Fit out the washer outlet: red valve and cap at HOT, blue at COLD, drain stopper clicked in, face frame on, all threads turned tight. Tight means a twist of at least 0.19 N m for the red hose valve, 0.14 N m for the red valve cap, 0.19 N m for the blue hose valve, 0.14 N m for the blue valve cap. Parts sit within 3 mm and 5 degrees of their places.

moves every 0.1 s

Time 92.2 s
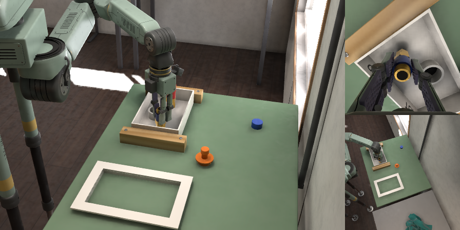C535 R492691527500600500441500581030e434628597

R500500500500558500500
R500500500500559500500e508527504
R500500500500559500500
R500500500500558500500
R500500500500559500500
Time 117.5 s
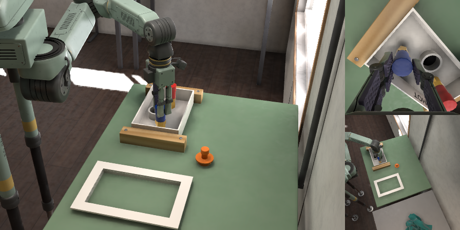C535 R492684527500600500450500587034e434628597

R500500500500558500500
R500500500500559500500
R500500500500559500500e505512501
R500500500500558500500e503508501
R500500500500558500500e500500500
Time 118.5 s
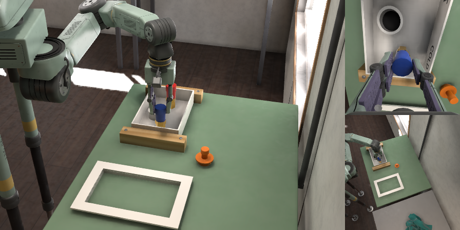C535 R492684527500600500597500477034e437637598

R500500500500560500500e500499500
R500500500500560500500e499495499
R500500500500558500500e500500500
R500500500500559500500e500500500
R500500500500559500500e501501500
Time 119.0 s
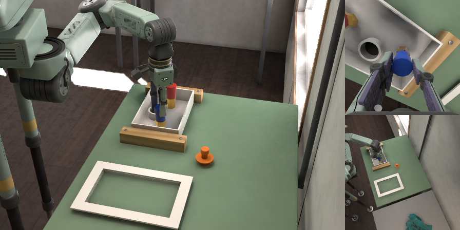C535 R492684527500600500522500402034e437637598

R500500500500559500500
R500500500500559500500
R500500500500556500500
R500500500500536500500
R501500500501513500500
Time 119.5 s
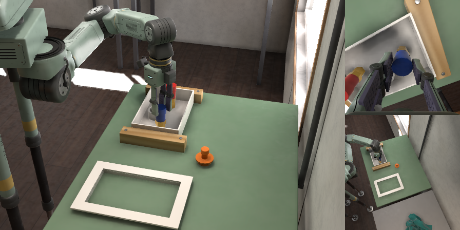C535 R492684527500600499435499424035e441646598

R501500500501504500500
hold
hold
R501500500500501499514
hold
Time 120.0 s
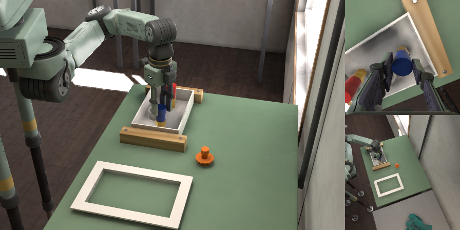C535 R492684527500600500431500427036e441646598

hold
hold
hold
hold
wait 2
R500491500500498500500
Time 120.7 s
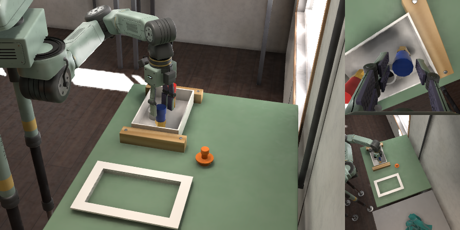C535 R492683527500600500431500427048e441646598

R501482498500495500504e502484497
R507480491500491500500e510478493
R515482482500487500500
R527489470500483500500
R535498461500480500500
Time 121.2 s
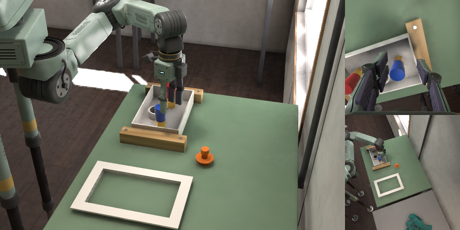C535 R501675517500600500450500413052e450635593

R540508454500478500500
R542516451500477500500
R540523454500480499500
R536528459499484499500
R526524471499490499500
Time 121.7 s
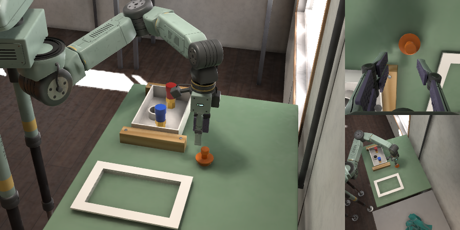C535 R520684495499600500482500402052e476631573

R515515483500494499500
R507508492
hold
R500500500499500499500
hold
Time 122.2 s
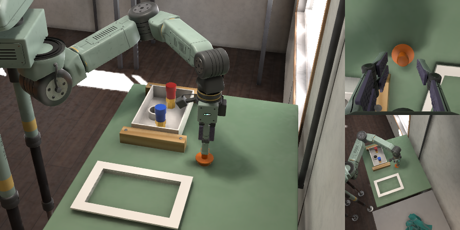C535 R524688490500600500488500401052e480632569

R500501500500500500483
R500504500
R500509499
R500515499
R500519500
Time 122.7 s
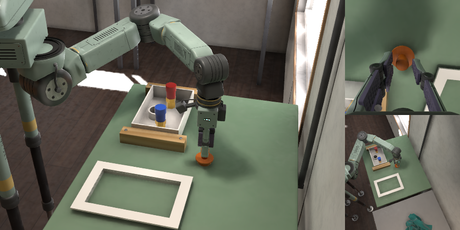C535 R524693490500600500488500401035e481634569

R500517500
R500511500
R500505500
hold
hold
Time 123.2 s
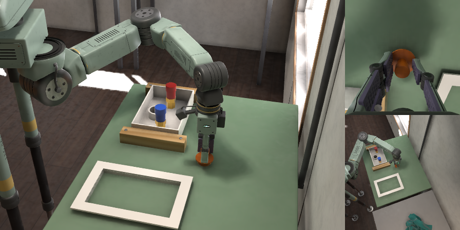C535 R524697490500600500488500401035e481636569

R499500500500500499465
hold
R500500500
hold
hold
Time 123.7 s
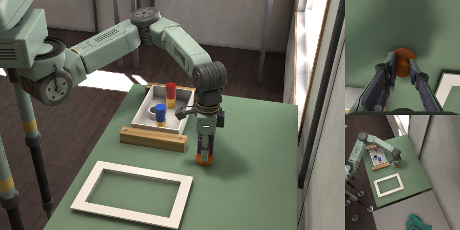C535 R524697490501600500488500401021e481636570

hold
hold
hold
hold
hold
R499493502500499500500
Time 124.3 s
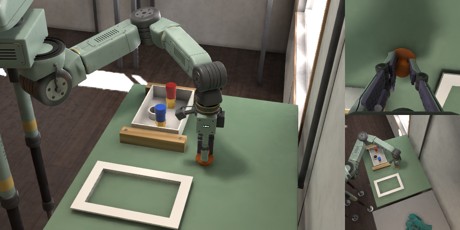C535 R524697490500600500488500401021e481636570

R497484505500497500500
R491470514500495500500
R485460524500493501500
R477455535500490501500
R471455544500488501500
